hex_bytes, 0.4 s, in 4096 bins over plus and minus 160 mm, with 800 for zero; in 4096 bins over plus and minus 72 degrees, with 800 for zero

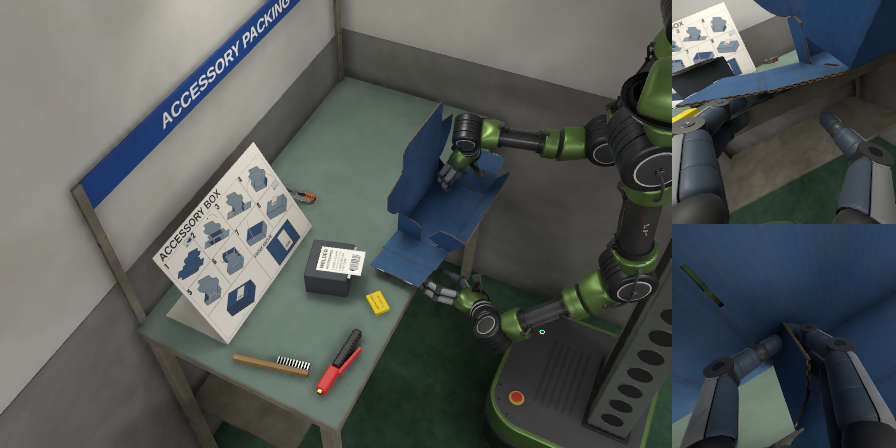R 247 1421 1346, -38 92 -5, -73 -33 -60, 0, tips 0 -9 140, 12 7 145, -12 2 145. L 188 1458 1043, -73 4 68, 62 44 65, 79, tips 0 49 146, 12 -48 147, -12 -47 147. Base. Camera 2259, -4 76 65, 100 5 0

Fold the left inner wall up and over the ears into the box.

800800800800800800FFF800800800800800800800800800A9F7977F761F88A8E65E7800800800800800800800800800800800800
